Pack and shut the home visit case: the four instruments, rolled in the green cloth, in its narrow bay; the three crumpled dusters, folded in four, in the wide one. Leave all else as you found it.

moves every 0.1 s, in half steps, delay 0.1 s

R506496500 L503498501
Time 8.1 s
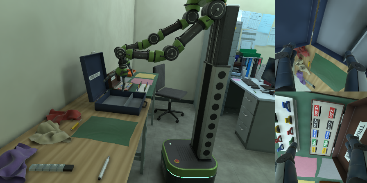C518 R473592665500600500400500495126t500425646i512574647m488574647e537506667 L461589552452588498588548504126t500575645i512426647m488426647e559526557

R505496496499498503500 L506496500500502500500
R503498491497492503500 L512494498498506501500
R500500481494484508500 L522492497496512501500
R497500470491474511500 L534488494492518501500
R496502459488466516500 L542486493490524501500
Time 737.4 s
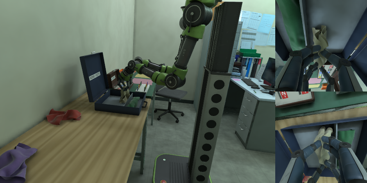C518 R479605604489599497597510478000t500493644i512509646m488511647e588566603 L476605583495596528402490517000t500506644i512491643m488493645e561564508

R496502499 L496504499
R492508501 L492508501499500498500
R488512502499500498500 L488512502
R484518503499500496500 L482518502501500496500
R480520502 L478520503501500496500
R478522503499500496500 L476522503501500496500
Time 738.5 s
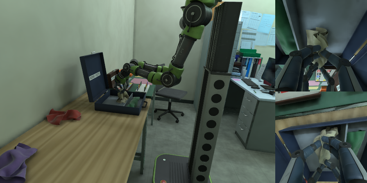C518 R472612605494600496597505478000t500493644i512509646m488511647e578564603 L468612584499596528402495517000t500506644i512491643m488493645e553561512

R474520504499500496500 L475520502499500496500
R474520504499500496500 L473520502499500496500
R474518504501500496500 L474520504499500496500
R474520504501500496500 L474520504501500496500
R474518504499500496500 L476518503499500496500
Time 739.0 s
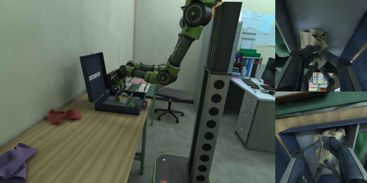C518 R467616606497600495598502478000t500493644i512509646m488511647e573563603 L463616585502596527401498517000t500506644i512491643m488493645e549559515

R476516503 L476516503
R478514503499500498500 L480514502499500498500
R482512502 L480512502
R482512502 L482512502
R482510502 L482510502
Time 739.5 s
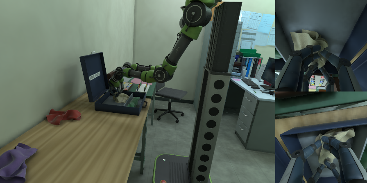C518 R462620607499600495598500479000t500493644i512509646m488511647e566561604 L458620586505596527401500517000t500506644i512491643m488493645e543556518

R484510503 L484510501
R486508502 L486508502
R490506501 L490506501
R494504500 L494502502
L497500499
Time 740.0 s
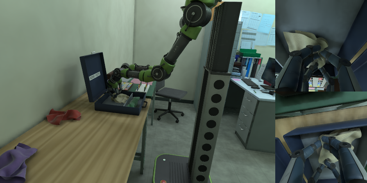C518 R458622608499600495598500479000t500493644i512509646m488511647e562560604 L455622586505596527401500517000t500506644i512491643m488493645e540555519

hold
hold
L502500499
hold
hold
R502502499 L502500499
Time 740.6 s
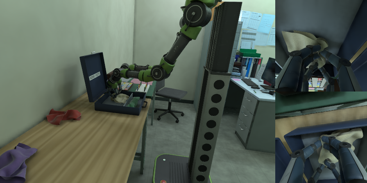C518 R458623608499600495598500479000t500493644i512509646m488511647e562560604 L454622586505596527401500517000t500506644i512491643m488493645e540554520

R500504500 L502502499
R500508500 L500506500
R499510498 L499510498
R499512498 L497512499
R497512499 L499514498
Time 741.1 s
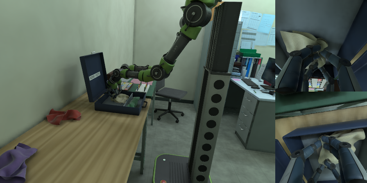C518 R457624608499600495598500478000t500493644i512509646m488511647e562560604 L454624586505596527401500517000t500506644i512491643m488493645e539554520

R498510501 L498510501
R500508500 L500508500
Rt500528482
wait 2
Rm500475487 Lt500475483
Rt500519488i500485492m500482491 Lt500483489i500510496m500513494
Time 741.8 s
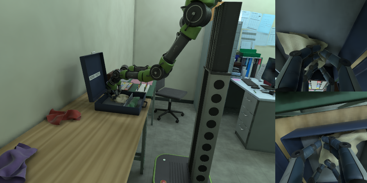C518 R457626608499600495598500479000t500493644i512509646m488511647e561559604 L453626586505596527401500517000t500506644i512491643m488493645e538553521

Rt500501497i500499498m500496497 Lt500500498i500498501m500498500
Rt500488501i500509500m500506499 Lt500513502i500490503m500488502
Rt500486502i500510501m500509500 Lt500515502i500488503m500486502
Rt500485502i500511501m500510501 Lt500515502i500488503m500487502
Rt500493501i500507501m500505501 Lt500507501i500494501m500494501
Rt500499500i500503500 Lt500502500
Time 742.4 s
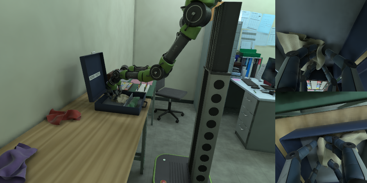C518 R457626608499600495598500478023t500479645i512519646m488519646e561559604 L453626586505596527401500517024t500521645i512481646m488480647e538553521

Ri500499500 Lt500499500
Ri500499500 Lm500501500
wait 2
R502496499t500495500i500505500m500505500 L501496497t500505500i500494501m500495500
R502492499 L501494497i500493501
R502488499t500496500i500504500m500504500 L501488497i500492500
R502482499 L503484497
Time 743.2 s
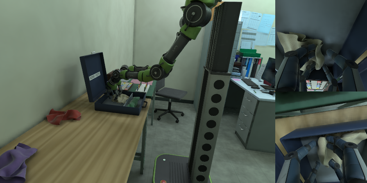C518 R457626608499600495598500478029t500477645i512522646m488522647e561559604 L453626586505596527401500517030t500525646i512476647m488477647e538553520

R502476499 L503478497i500498500
R502472499 L503474497i500502500
R504470499 L503470497
R504468499501502502500 L505470494
R506466500501502504500 L506466492499498504500
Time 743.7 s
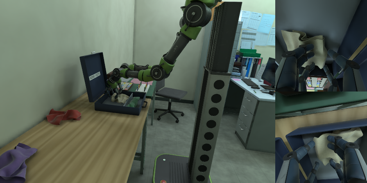C518 R457622608499600495598500478031t500475645i512524646m488524647e561560604 L453621586504596527401500517035t500526646i512473647m488475647e539554520

R508462499502502506500 L507464487498498507500i500501500
R510458499502502508500 L507458483499496511500
R511456496502504512500 L508456479497496511500
R513454496502506512500 L511454474498496513500
R513452496502506514500 L509452468496496514500
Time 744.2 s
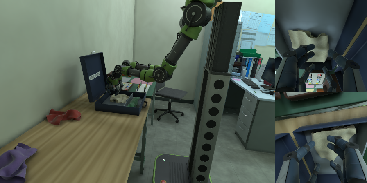C518 R458614608494600496597504477031t500475645i512524646m488524647e565561604 L454614583499596526401495515034t500526646i512475647m488475647e543557517

R515450495504508513500 L509450457496494514500
R515448495504508513500 L507448449496492514500
R517446493504510513500 L506446439494492514500
R517444495504510513500 L506446433495492516500
R517444495504510513500 L507444429495492516500
